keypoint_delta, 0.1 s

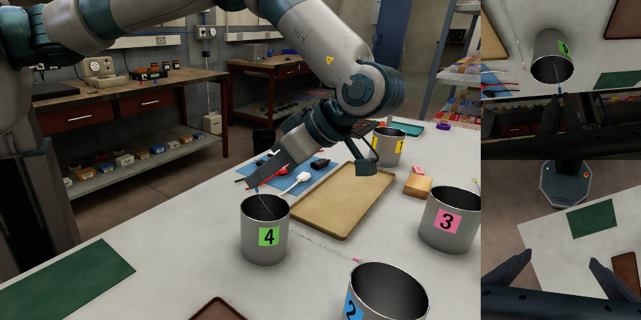R -443 116 217, 0 100 0, 92 0 39, 128. L 28 271 489, -56 73 40, -57 1 -82, 11. Base. Camera 1269, 0 43 90, 100 1 0

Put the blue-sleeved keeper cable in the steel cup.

R500500500500500500500500500 L518511523489503429459503422 B500500500
